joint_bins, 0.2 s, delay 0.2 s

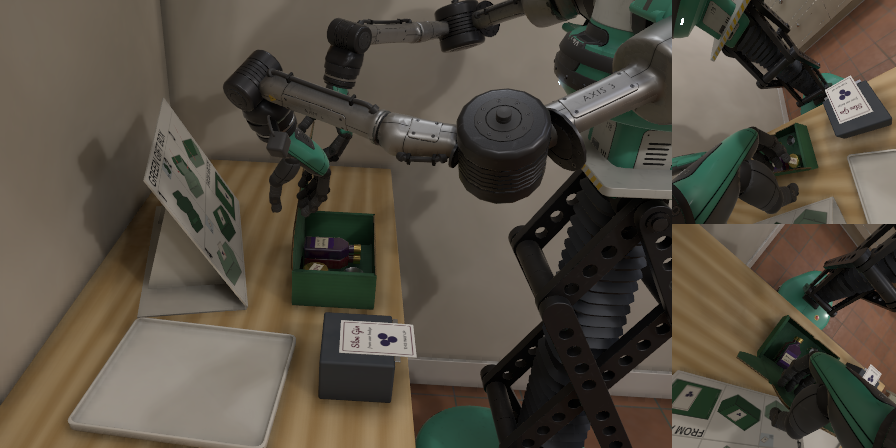R joints 55 43 -62 101 61 -85 -127, 510 -164 235, 73 5 -68, -68 11 -73, 31, tips 15 24 124, 21 69 125, 4 70 125, -12 70 122, -28 72 109. L joints 63 23 -59 64 88 -99 -128, 513 101 242, 28 -17 -94, 90 38 20, 30, tips 15 -24 125, 21 -70 125, 4 -69 125, -13 -70 121, -28 -72 109. Torso joints 405. Base. Camera 432 921 671, 1 -87 -49, -100 -4 4

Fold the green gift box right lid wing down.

116 137 123 145 89 147 146 69 128 132 128 128 127 128 128 128 128 128 124 128 128 124 128 128 128 128 128 128 128 128 79 128 128 128 128 128 128 128 128 128 128 128 128 128 128 128 128 128 128 128
